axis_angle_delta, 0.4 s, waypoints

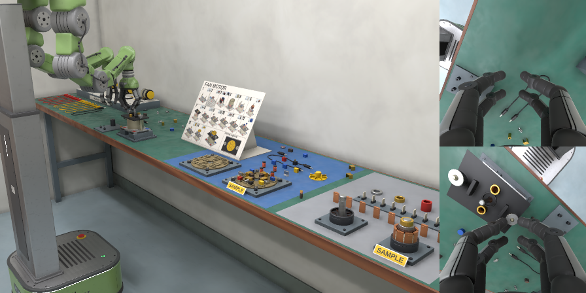R 430 26 136, -1 0 -100, -64 77 0, 16, tips 18 -16 146, 18 16 147, -18 16 147, -18 -16 146. L 463 318 108, 0 0 -100, 85 53 0, 23, tips 19 19 146, 18 -20 146, -18 -19 146, -18 19 146. Base. Camera -642 -2010 641, 60 74 -30, 78 -63 -2

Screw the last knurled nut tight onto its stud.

right position: -1.5 0.7 0.0; rotation: 0.00 0.00 1.00 55.5; gripper: 1.6; thumb: 0.0 0.0 0.0; index: 0.0 0.0 0.0; middle: 0.0 0.0 0.0; ring: 0.0 0.0 0.0
left position: 0.0 0.0 0.0; gripper: 2.3; thumb: 0.1 0.0 0.0; index: 0.0 0.0 0.0; middle: 0.0 0.0 0.0; ring: 0.0 0.0 0.0
base: 0.0 0.0 0.0
